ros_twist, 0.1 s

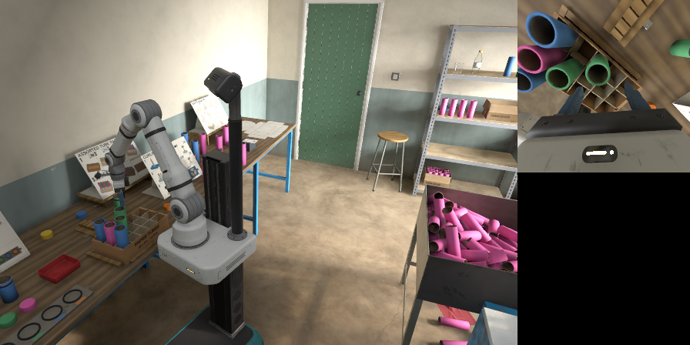R 85 -450 219, 0 0 -100, -55 -84 0, 76. Base. Camera 837 917 1057, -73 -53 -43, -59 81 1

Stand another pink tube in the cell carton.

twist: {linear: {x: -0.276, y: 0.027, z: 0.016}, angular: {x: 0.01, y: -0.01, z: -0.06}}
gripper: {position: 0.076}
cmd_vel: {linear: {x: 0.000, y: 0.000}, angular: {z: 0.00}}
